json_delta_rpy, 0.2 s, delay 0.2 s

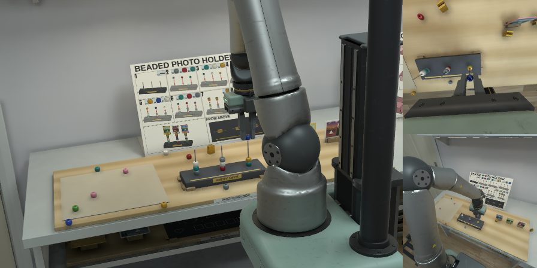R 18 -383 128, 0 0 -100, -100 -3 0, 15. Base. Camera 416 990 682, -18 -92 -36, -97 22 -6

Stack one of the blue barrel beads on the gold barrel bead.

{"arm": {"position": {"x": 0.2, "y": 0.1, "z": -21.2}, "grip": 0.10}}
